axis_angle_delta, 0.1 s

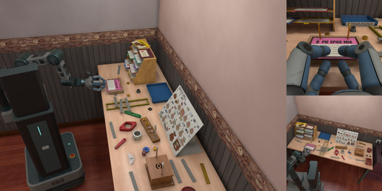R 60 -560 55, -21 -96 -20, -67 28 -69, 29, tips 0 -24 158, 24 0 157, 0 24 158, -24 0 158. Base. Camera -1553 -171 1184, 72 -34 -61, -42 -91 1

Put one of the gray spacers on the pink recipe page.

position: 0.0 0.5 2.0; gripper: 2.9; thumb: 0.0 -0.1 0.0; index: 0.1 0.0 0.0; middle: 0.0 0.0 0.0; ring: 0.0 0.0 0.0
base: 0.0 0.0 0.0
